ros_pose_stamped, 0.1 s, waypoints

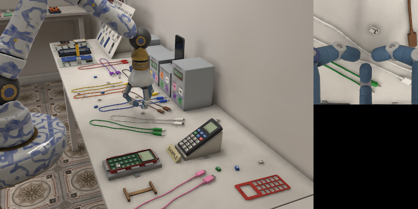R 503 27 45, 0 -1 -100, 89 -46 0, 18, tips 0 -17 132, 15 9 132, -15 8 132. Base. Camera 188 -949 567, 32 83 -45, 93 -36 0
pose: {position: {x: 0.5029, y: 0.0273, z: 0.0447}, orientation: {x: 0.854, y: 0.520, z: -0.005, w: 0.004}}
gripper: {position: 0.0180}
thumb: {thumb_x: 0.0000, thumb_y: -0.0169, thumb_z: 0.1323}
index: {index_x: 0.0148, index_y: 0.0088, index_z: 0.1323}
middle: {middle_x: -0.0146, middle_y: 0.0083, middle_z: 0.1324}
base: {forward: 0.0000, left: 0.0000, turn_left: 0.000}

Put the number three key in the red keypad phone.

pose: {position: {x: 0.5112, y: 0.0434, z: 0.0387}, orientation: {x: 0.833, y: 0.553, z: -0.003, w: 0.002}}
gripper: {position: 0.0174}
thumb: {thumb_x: 0.0000, thumb_y: -0.0164, thumb_z: 0.1323}
index: {index_x: 0.0144, index_y: 0.0086, index_z: 0.1322}
middle: {middle_x: -0.0140, middle_y: 0.0083, middle_z: 0.1324}
